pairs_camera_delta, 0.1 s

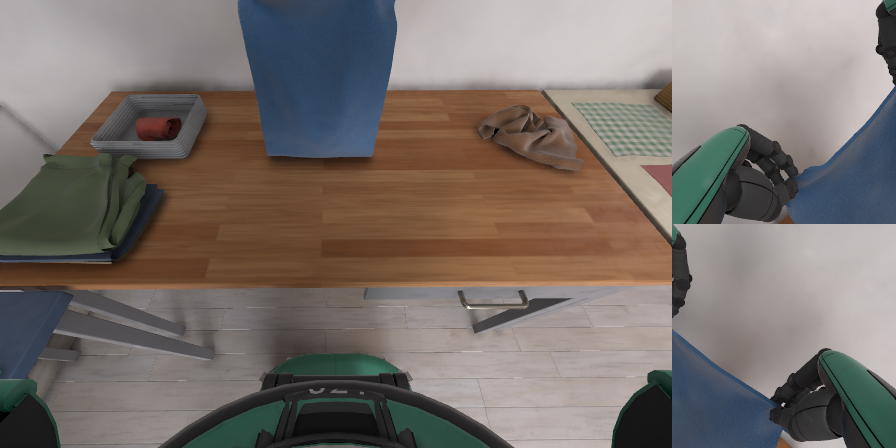R 72 -360 360, -17 14 98, -23 -97 10, 0, tips 16 42 125, 23 52 126, 5 50 124, -13 47 122, -27 49 109. L -135 -358 364, 17 13 98, -23 97 -9, 0, tips 19 -44 122, 25 -59 126, 4 -56 125, -13 -51 122, -27 -53 109. Base. Head 0 49. Camera 1265, 0 -55 -84

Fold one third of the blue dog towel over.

R: position x=+0 y=+22 z=+4 rotation rx=-1.8 ry=+0.0 rz=+0.1 thumb thumb_x=+3 thumb_y=+34 thumb_z=-19 index index_x=-4 index_y=-22 index_z=-10 middle middle_x=+0 middle_y=-8 middle_z=-4 ring ring_x=+0 ring_y=+0 ring_z=+0 little little_x=-1 little_y=+0 little_z=+0 | L: position x=+0 y=+22 z=+4 rotation rx=-2.0 ry=+0.0 rz=-0.1 thumb thumb_x=+0 thumb_y=-25 thumb_z=-13 index index_x=-5 index_y=+21 index_z=-9 middle middle_x=+0 middle_y=+7 middle_z=-4 little little_x=+0 little_y=+0 little_z=+0 | base forward=+0 left=+0 turn_left=+0.0 | head pan=-0.1 tilt=-0.1
